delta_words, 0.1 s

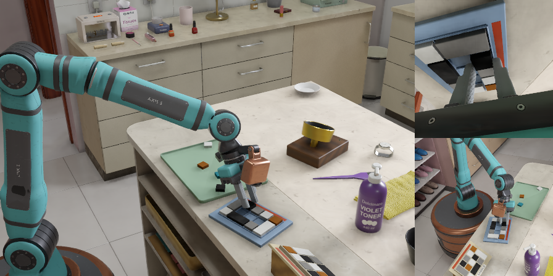R 93 813 1152, 30 90 -31, 72 0 70, 26. Camera 849, -1 47 88, 100 3 0

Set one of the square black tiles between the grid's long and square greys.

R down 7 close 8
